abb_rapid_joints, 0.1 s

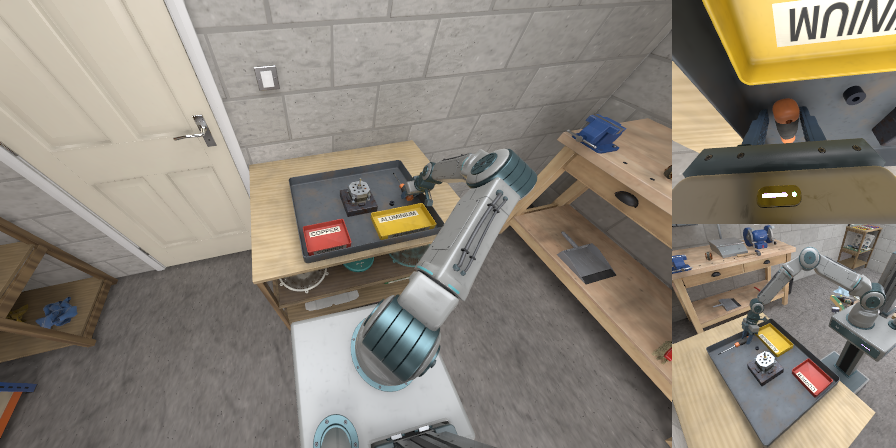R joints 55 64 32 80 -26 24 -24, 644 -345 19, 42 3 -91, -4 100 1, 45. Torso joints 552. Base. Camera -3 134 756, 60 -13 -79, -21 -98 0
MoveAbsJ [54.8,64.3,31.9,79.9,-26.2,23.7,-23.5], vmax, fine, tool0;
g_MoveTo 44.5;
Set_torso [551.7];
Set_base [0.0,0.0,0.0];

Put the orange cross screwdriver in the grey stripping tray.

MoveAbsJ [54.9,63.7,32.1,80.0,-26.0,24.3,-23.5], vmax, fine, tool0;
